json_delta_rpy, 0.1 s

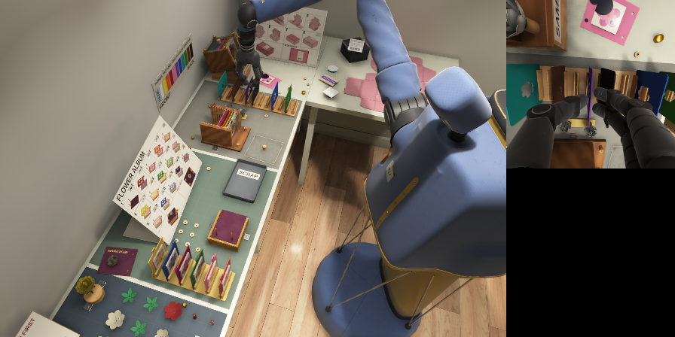R 597 -728 111, -4 1 -100, -94 33 4, 7, tips 0 -16 176, 15 14 178, -15 14 178. Base. Camera 626 655 1204, -2 -62 -78, -100 3 1

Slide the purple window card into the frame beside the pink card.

{"arm": {"grip": 0.01, "thumb": {"thumb_x": 0.0, "thumb_y": 3.8, "thumb_z": 0.1}, "index": {"index_x": 0.0, "index_y": -3.5, "index_z": 0.0}, "middle": {"middle_x": 0.0, "middle_y": -4.1, "middle_z": 0.0}}}
